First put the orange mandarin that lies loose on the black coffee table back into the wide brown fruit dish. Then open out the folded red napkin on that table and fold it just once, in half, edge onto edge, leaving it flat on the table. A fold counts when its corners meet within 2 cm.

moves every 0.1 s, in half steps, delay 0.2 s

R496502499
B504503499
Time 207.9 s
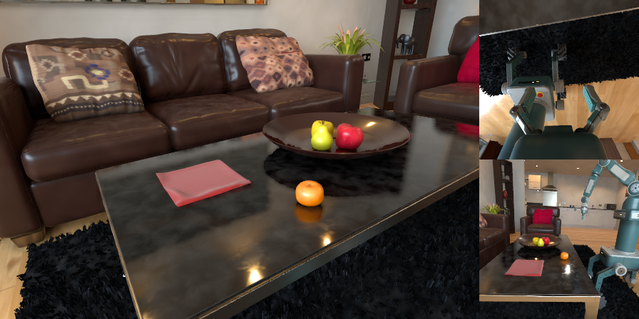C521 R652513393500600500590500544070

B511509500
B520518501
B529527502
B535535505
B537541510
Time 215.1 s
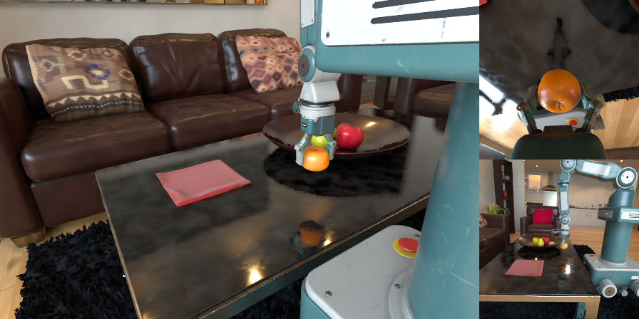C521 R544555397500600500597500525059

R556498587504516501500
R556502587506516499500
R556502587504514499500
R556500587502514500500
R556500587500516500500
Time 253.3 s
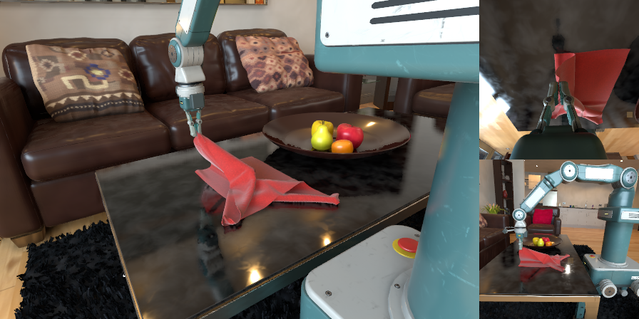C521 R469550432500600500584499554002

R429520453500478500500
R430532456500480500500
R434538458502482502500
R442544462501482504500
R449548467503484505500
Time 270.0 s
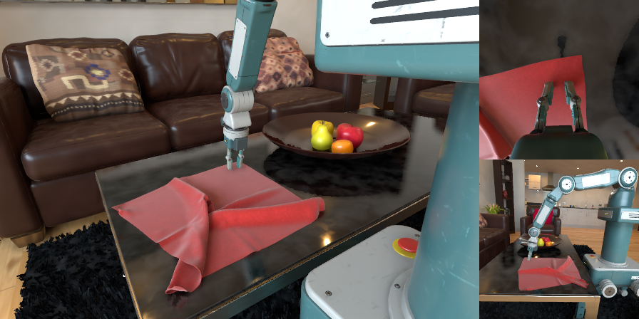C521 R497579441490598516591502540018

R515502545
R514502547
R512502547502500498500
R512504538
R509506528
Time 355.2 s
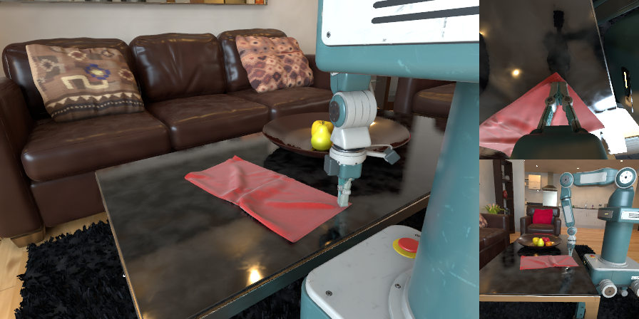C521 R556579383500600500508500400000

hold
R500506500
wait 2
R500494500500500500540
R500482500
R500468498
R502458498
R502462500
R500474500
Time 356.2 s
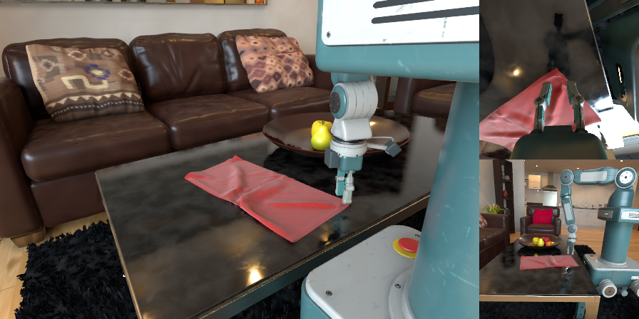C521 R556572383500600500508500400039

R500488500
R500498498
hold
hold
R486496498500498500520
R469486493500494500500
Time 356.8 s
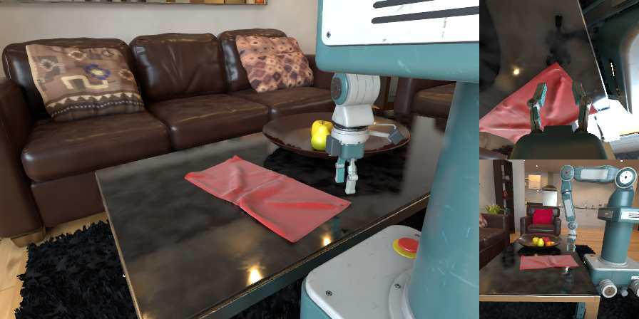C521 R556568383500600500508500400040

R445476487500488500500
R424468481500482500500
R412462479500478500500
R409460476500478500500
R405462476500478502500
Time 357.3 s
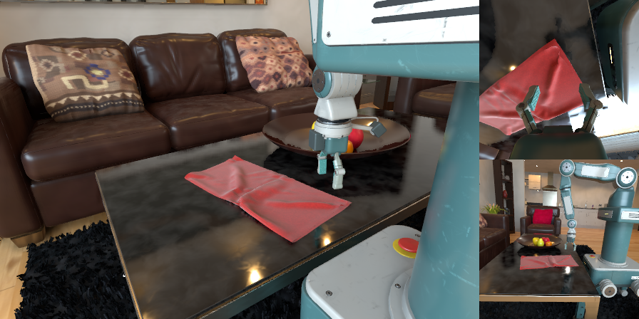C521 R541562380501600500519500402060

R405466476500480502500
R403472475500480500500
R401478475500482500500
R399484475502484502500
R398490477503484505500
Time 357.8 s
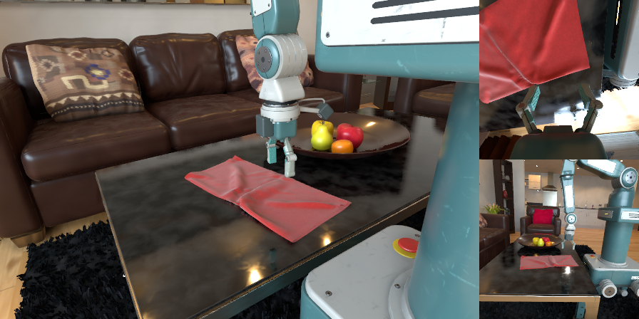C521 R514552374501600500538500407060

R401494475500484502500
R401492475494486497500
R398492477496486497500
R398492477502484500500
R403492475502486502500
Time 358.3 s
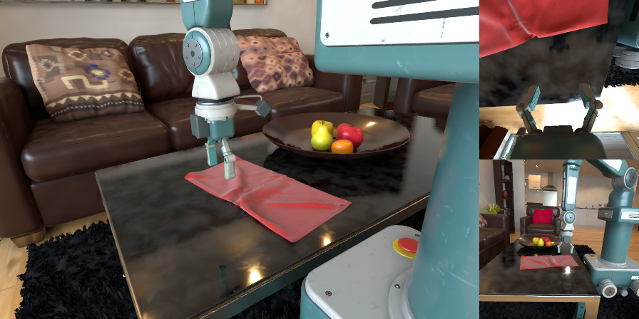C521 R486549366501600499551499414060

R411494477500488502500
R434496483500490502500
R459498489500492502500
R481498495
hold
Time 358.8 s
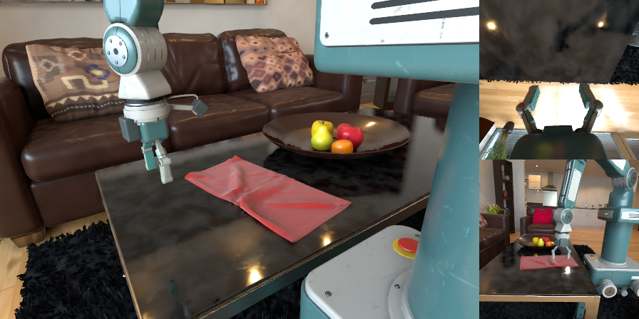C521 R463547361500600500561500421060

hold
R502502500
hold
hold
hold
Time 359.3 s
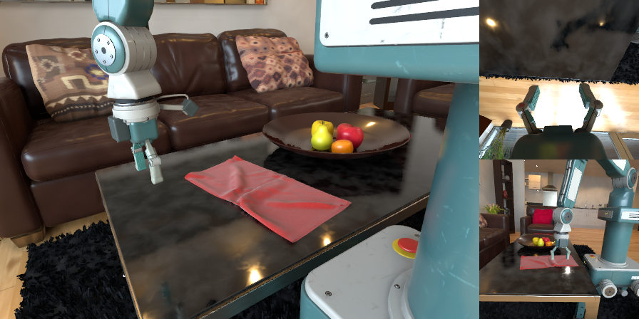C521 R461547360500600500562500421060

hold
hold
hold
hold
hold
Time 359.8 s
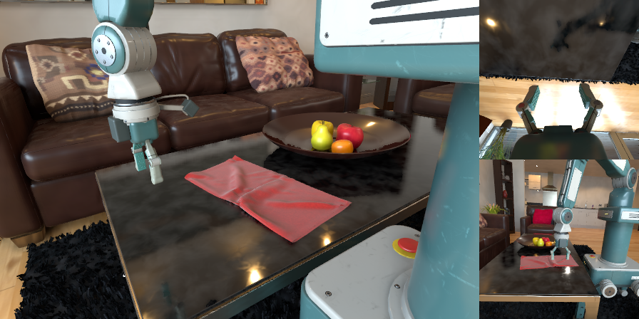C521 R461547360500600500562500421060

done
